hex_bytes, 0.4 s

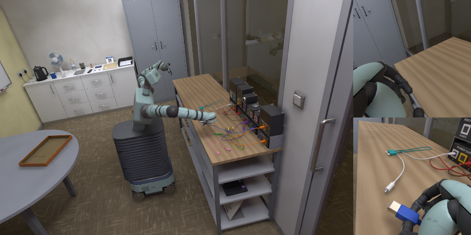R 99 964 1546, -49 81 32, 55 0 83, 3, tips 15 27 90, 16 49 91, 5 38 53. L -154 771 2323, 52 85 3, 7 0 -100, 15, tips 14 -20 91, 14 -59 92, 6 -36 62. Base. Camera 1013, -7 49 87, 99 13 0

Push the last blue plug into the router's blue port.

9B67FD5A4800800800FFF8008008007FF7F07EF800800800800800800800800800D07800800800800800800800800800800800800
